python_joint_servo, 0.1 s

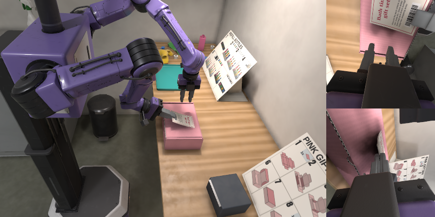R joints 111 -10 38 117 2 98 -148, 475 -11 965, 91 0 -42, 42 0 91, 0. L joints 118 9 43 82 -32 -68 -21, 543 61 1007, 0 0 -100, -100 -1 0, 28. Torso joints 845. Base. Camera 341 -711 1632, 10 74 -66, 100 -6 7
right.servo_j([1.939, -0.175, 0.656, 2.037, 0.041, 1.719, -2.578])
right.gripper.move(0.000)
left.servo_j([2.059, 0.154, 0.750, 1.437, -0.557, -1.187, -0.368])
left.gripper.move(0.028)
torso.move(0.845)
base.move(0.000, 0.000, 0.000)

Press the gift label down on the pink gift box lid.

right.servo_j([1.872, -0.208, 0.621, 1.997, 0.004, 1.744, -2.561])
left.servo_j([1.944, -0.038, 0.782, 1.237, -0.525, -1.204, -0.320])
